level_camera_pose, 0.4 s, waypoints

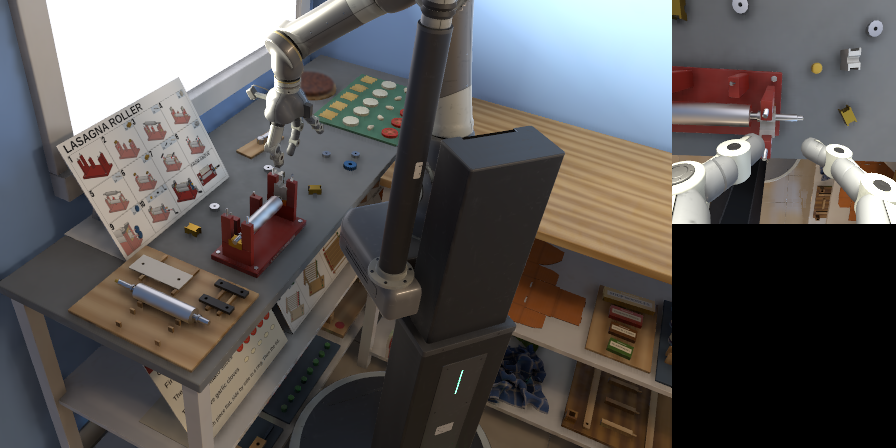R -60 816 1312, 0 100 3, 44 -3 90, 34, tips 0 -31 176, 30 124 157, 0 27 178, -30 124 157. Base. Camera 1870, 5 62 79, 100 -8 0
R485704578500600503544497590034t500500500i500500500m500500500r500500500 B500500500

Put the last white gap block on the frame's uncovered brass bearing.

R482716600501600502537498593033t500501500
